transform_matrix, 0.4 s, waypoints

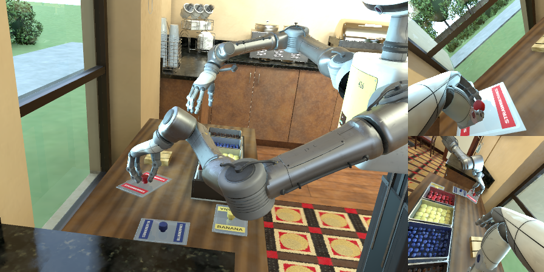R 581 -403 238, 0 0 -100, 49 87 0, 104, tips 8 -13 131, 24 111 135, 7 115 134, -11 115 130. L 722 15 119, 1 1 -100, -98 19 -1, 17, tips 16 -32 134, 25 -67 136, 6 -64 135, -11 -60 131. Base. Camera 482 989 660, 6 -93 -37, -99 -9 7
right matrix: -0.870 0.494 0.000 0.581 0.494 0.870 0.005 -0.403 0.002 0.004 -1.000 0.238; gripper: 0.104; thumb: 0.008 -0.013 0.131; index: 0.024 0.111 0.135; middle: 0.007 0.115 0.134; ring: -0.011 0.115 0.130
left matrix: -0.187 -0.982 0.008 0.722 -0.982 0.187 0.009 0.015 -0.010 -0.006 -1.000 0.119; gripper: 0.017; thumb: 0.016 -0.032 0.134; index: 0.025 -0.067 0.136; middle: 0.006 -0.064 0.135; ring: -0.011 -0.060 0.131
base: 0.000 0.000 0.000

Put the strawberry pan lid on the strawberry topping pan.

right matrix: -0.870 0.494 0.001 0.581 0.494 0.870 0.003 -0.403 0.001 0.003 -1.000 0.239; thumb: 0.009 -0.013 0.132; index: 0.024 0.115 0.134; ring: -0.011 0.116 0.130
left matrix: -0.462 -0.887 -0.002 0.662 -0.887 0.462 0.008 -0.023 -0.006 0.005 -1.000 0.152; gripper: 0.002; thumb: 0.016 -0.047 0.129; index: 0.024 -0.056 0.132; middle: 0.006 -0.059 0.133; ring: -0.011 -0.061 0.131
